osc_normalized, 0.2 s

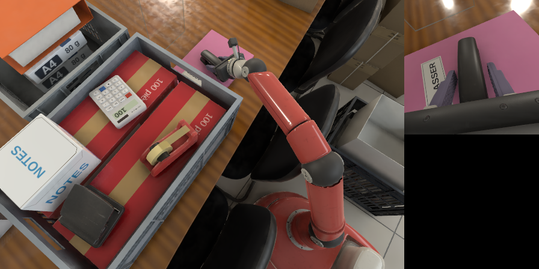R 756 -234 50, 76 -17 -63, -21 -98 0, 53. Camera 454 265 808, 20 -29 -94, -79 -61 2

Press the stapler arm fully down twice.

[0.005, 0.002, 0.003, 0.000, 0.000, 0.000, 0.05]
